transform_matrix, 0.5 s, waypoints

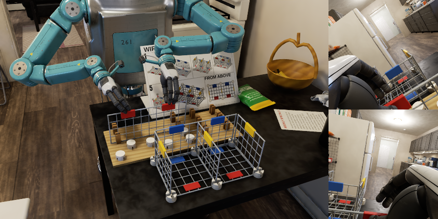R 497 -132 153, 56 46 -69, 83 -32 46, 25, tips 15 27 124, 21 66 125, 4 67 125. L 498 21 154, 40 -16 -90, -92 -6 -40, 24, tips 15 -27 124, 21 -66 125, 4 -66 125. Camera 1319 -299 681, -79 29 -54, 34 94 0
right matrix: 0.011 0.830 0.557 0.497 0.829 -0.319 0.459 -0.132 0.559 0.457 -0.692 0.153; gripper: 0.025; thumb: 0.015 0.027 0.124; index: 0.021 0.066 0.125; middle: 0.004 0.067 0.125
left matrix: -0.010 -0.916 0.401 0.498 -0.985 -0.060 -0.162 0.021 0.173 -0.396 -0.902 0.154; gripper: 0.024; thumb: 0.015 -0.027 0.124; index: 0.021 -0.066 0.125; middle: 0.004 -0.066 0.125

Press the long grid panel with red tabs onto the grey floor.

right matrix: 0.006 0.826 0.563 0.497 0.829 -0.319 0.459 -0.132 0.559 0.464 -0.687 0.132; gripper: 0.012; thumb: 0.015 0.033 0.124; index: 0.021 0.059 0.125; middle: 0.004 0.059 0.125
left matrix: -0.011 -0.916 0.402 0.499 -0.985 -0.059 -0.163 0.020 0.173 -0.397 -0.901 0.133; gripper: 0.008; thumb: 0.015 -0.035 0.124; index: 0.021 -0.057 0.125; middle: 0.004 -0.057 0.125
